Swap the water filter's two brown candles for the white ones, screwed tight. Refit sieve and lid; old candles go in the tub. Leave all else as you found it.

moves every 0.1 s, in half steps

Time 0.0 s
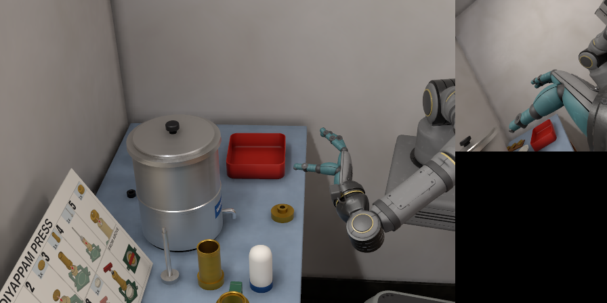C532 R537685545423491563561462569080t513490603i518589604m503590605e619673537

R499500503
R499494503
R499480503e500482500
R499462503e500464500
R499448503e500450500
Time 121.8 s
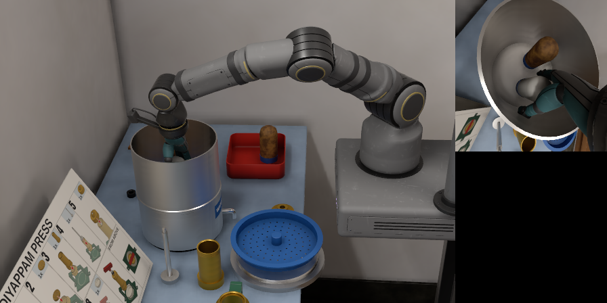C532 R460712565478587456538549578080t511517606i521612591m504615597e535632547

hold
Rt500498500
Rt500497500
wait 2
Rt501489499
Rt500492500
Rt499505500
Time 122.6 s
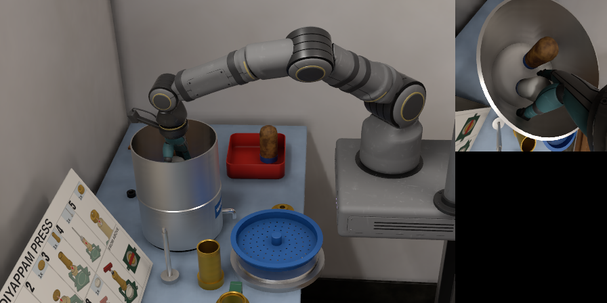C532 R460712565478587456538549578080t512511606i521612591m504615597e535632547

hold
Rt501506500
Rt499503500
Rt497501500
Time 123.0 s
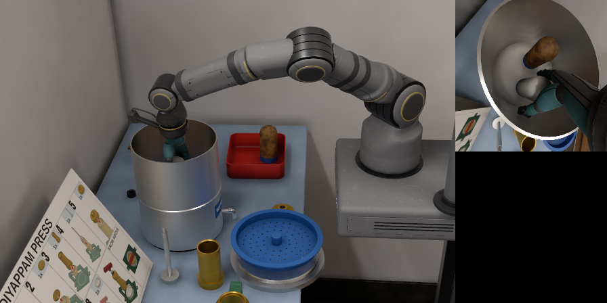C532 R460712565478587456538549578080t511517606i521612591m504615597e535632547

Rt496501500
hold
hold
R501476502
R501448502
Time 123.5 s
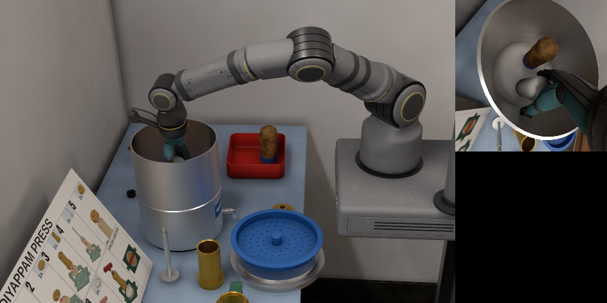C532 R460711565478587456538549578080t507518606i521612591m504615597e535632547

R501412502
R501390504
R499392509498506501500
R497410522498518501500
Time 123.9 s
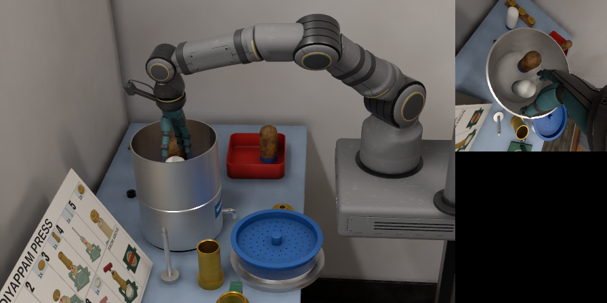C532 R460693566477587456539549578080t507518606i521612591m504615597e539627549

R490434547496540501500
R486452574494558502500
R483466590493568504500
R483476590493568504500
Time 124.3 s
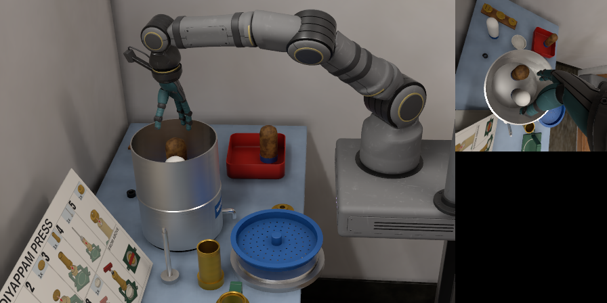C532 R457683577463585463561552560080t507518606i521612591m504615597e536627555

R486484574497552503500
R489490552499534503500
R494496527
hold
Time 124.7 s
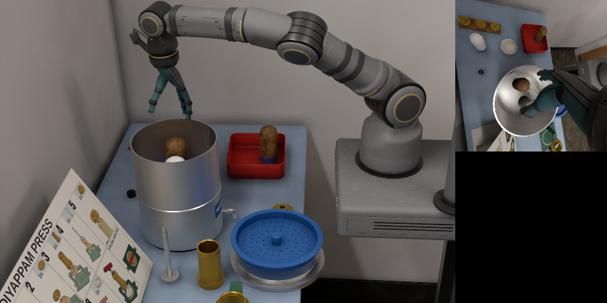C532 R455681588453584473573554542080t507518606i521612591m504615597e532630560

hold
hold
hold
R501498502
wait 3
R501524502
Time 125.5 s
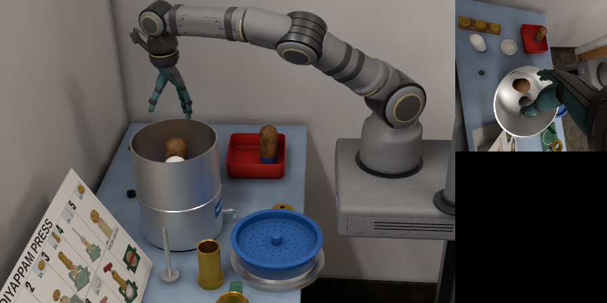C532 R455680589453584473573554542080t507518606i521612591m504615597e532630561

R501552502501502497500
R503576501503502495500
R503584501504500492500
R503588501e482530483
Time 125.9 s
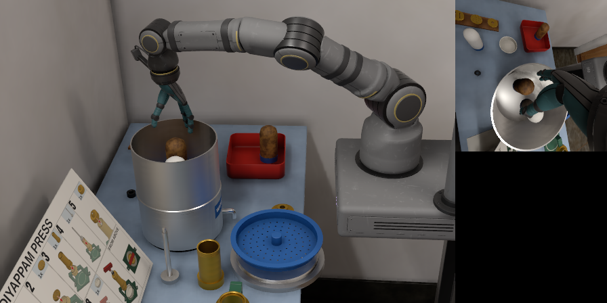C532 R455693589455586474575552542080t507518606i521612591m504615597e531632559

R503586503503500495500
R505576503
R504562501
R503546501
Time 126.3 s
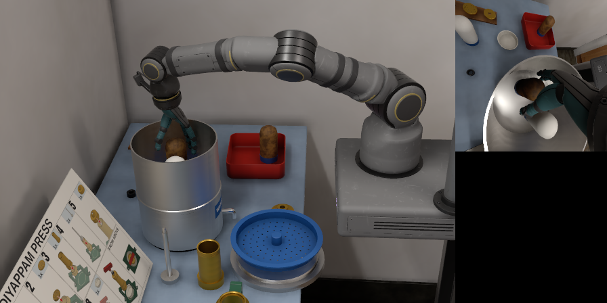C532 R456707589457587475576550543080t507518606i521612591m504615598e528637557

R501534502
R501520502
hold
hold
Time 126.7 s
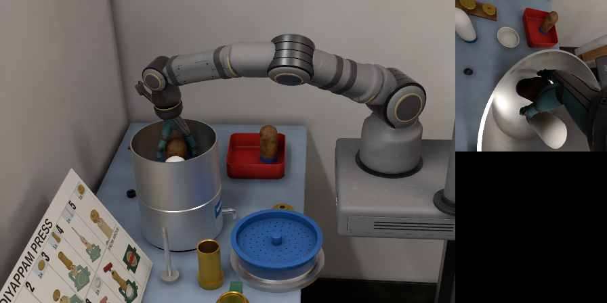C532 R456712589457587475576550543080t507518606i521612591m504615598e527639556

hold
Rt504487500i499495504m500493503
Rt504488500i498493506m500485508
Rt502495500m500485507
Rt501516500i498492505m500487505
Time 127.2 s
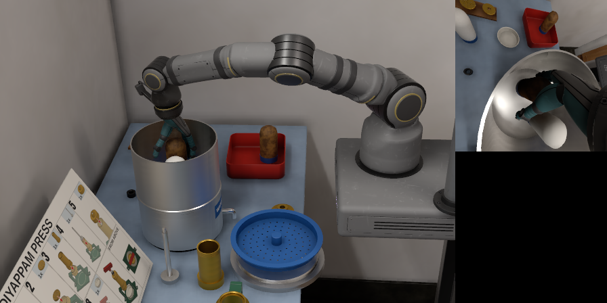C532 R456712589457587475576550543080t511508606i519606595m504603604e527639556

Rt502523499i499489506m499492502
Rt502521499i499488506m499490502
Rt502514498i499486506m499487503
Rt502511498i499485506m500486503
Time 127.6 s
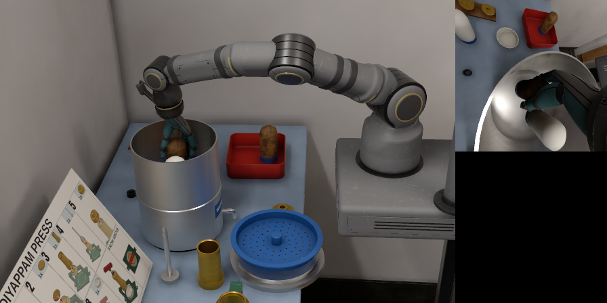C532 R457712590457587475576549543056t512528606i518597601m503597605e527639556

Rt502512497i499485506m501484503
Rt503516495m502484503
R495498497t503520494
Rt503523492
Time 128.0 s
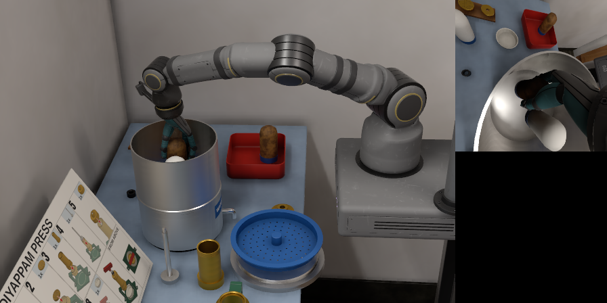C532 R457712589458588476576548543052t513531606i519596602m503596605e527639556

Rt503524491i498486505m501484503
R495498497499496503500t502524491
R499498496499476503500
R502498493497448505500
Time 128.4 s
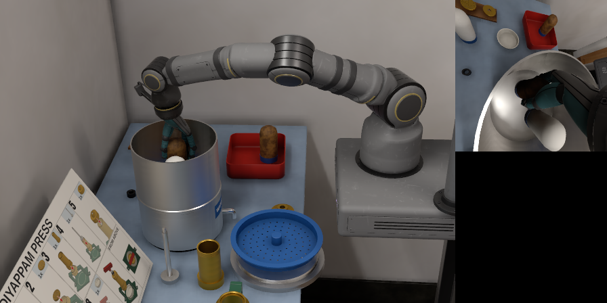C532 R457712589460588474575547547051t514533605i518596601m502596605e527639556

R507498489497412505500
R511498490497382505500
R516498491497364503500
R519498494497360503500
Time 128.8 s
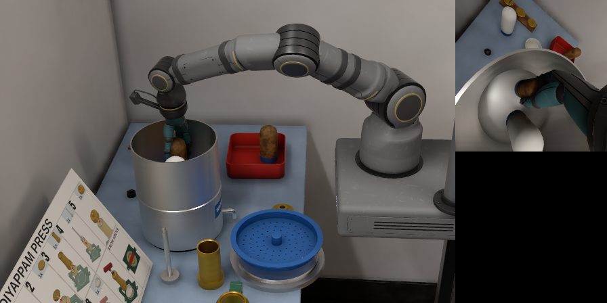C532 R459712587485587454530549582051t517533605i517597601m502596605e530633557

R521498500497360503500
R520498504497360503500
R520498508496360501500
R519498513496360501500e512480544
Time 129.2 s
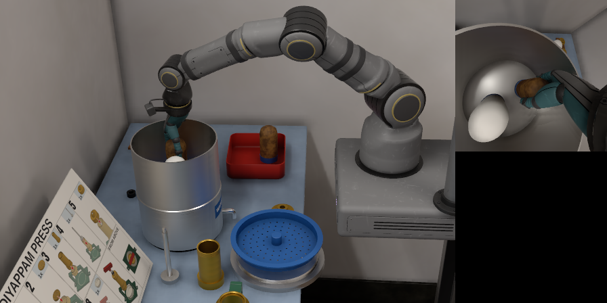C532 R464712587526588460454548575051t516533605i518597601m502596605e534627563

R516498516496360499500e507488548
R512498519496362499500e502494552
R509498522495362497500e496500554
R505498523497362497500
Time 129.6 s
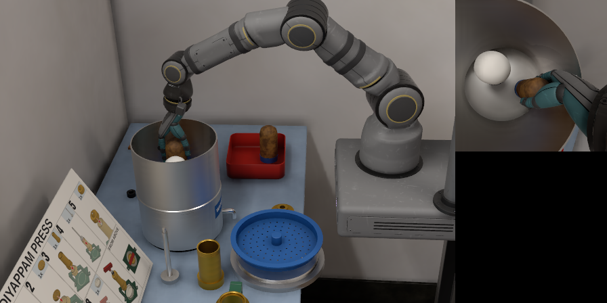C532 R466712591548588495413548512051t516533605i518597601m502596605e535625571

R500498525497360497500
R495498525499360496500
R490498522499362496500
R488498521501362497500
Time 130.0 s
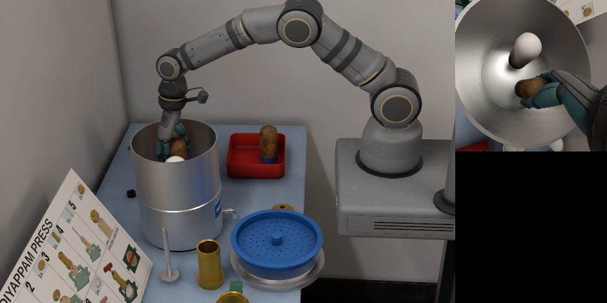C532 R465712596534588534437548439051t516533605i518597601m502596605e533628579

R484498516501362497500
R481498512501362497500
R480498509501362497500
R480498504504366499500
